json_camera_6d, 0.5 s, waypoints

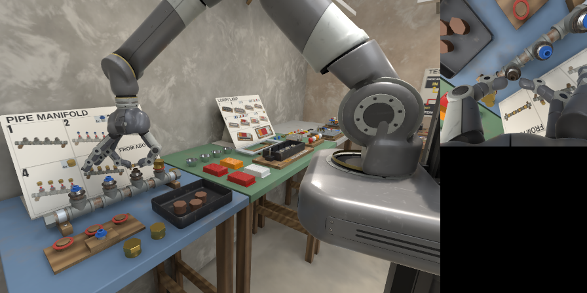R -256 59 681, 1 96 27, -100 3 -8, 20, tips 0 -23 157, 30 123 157, 0 20 159, -30 120 161. Base. Camera 1199, -1 -96 -27
{"arm": {"position": [-0.256, 0.059, 0.681], "rotation": [0.084, 0.273, -0.958, -0.996, 0.032, -0.078], "gripper": 0.020, "thumb": [0.000, -0.023, 0.157], "index": [0.030, 0.123, 0.157], "middle": [0.000, 0.020, 0.159], "ring": [-0.030, 0.120, 0.161]}, "base": [0.000, 0.000, 0.000]}

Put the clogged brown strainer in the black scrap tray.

{"arm": {"position": [-0.256, 0.067, 0.683], "rotation": [0.083, 0.273, -0.958, -0.997, 0.030, -0.078], "gripper": 0.020, "thumb": [0.000, -0.023, 0.157], "index": [0.030, 0.124, 0.156], "middle": [0.000, 0.021, 0.160], "ring": [-0.030, 0.123, 0.158]}, "base": [0.000, 0.000, 0.000]}
